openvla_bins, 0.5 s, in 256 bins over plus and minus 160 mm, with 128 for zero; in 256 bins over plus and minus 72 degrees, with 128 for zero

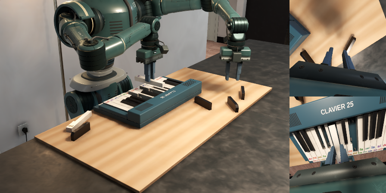R 20 -74 1393, 1 92 40, -63 31 -71, 15. L 352 -78 1423, 0 91 41, 100 2 -4, 30. Base. Camera 587, -1 -92 -40

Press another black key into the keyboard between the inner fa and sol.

128 130 130 128 129 128 0 160 145 137 128 139 132 70 128 128 128
